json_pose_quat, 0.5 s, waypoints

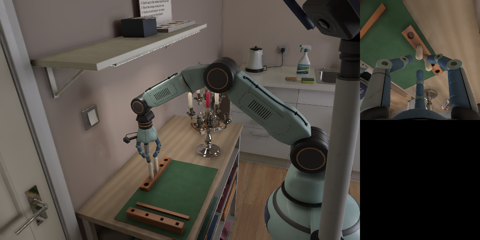R 605 -7 141, 0 0 -100, 42 -91 0, 35, tips 0 -25 146, 22 13 146, -22 13 146. Base. Camera 82 816 775, 37 -82 -43, -92 -39 -4
{"arm": {"position": [0.605, -0.007, 0.141], "rotation": [0.000, 0.977, 0.213, -0.002], "gripper": 0.035, "thumb": [0.000, -0.025, 0.146], "index": [0.022, 0.013, 0.146], "middle": [-0.022, 0.013, 0.146]}, "base": [0.000, 0.000, 0.000]}

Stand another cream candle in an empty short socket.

{"arm": {"position": [0.604, -0.006, 0.102], "gripper": 0.030, "thumb": [0.000, -0.024, 0.146], "index": [0.020, 0.011, 0.145], "middle": [-0.021, 0.012, 0.146]}}
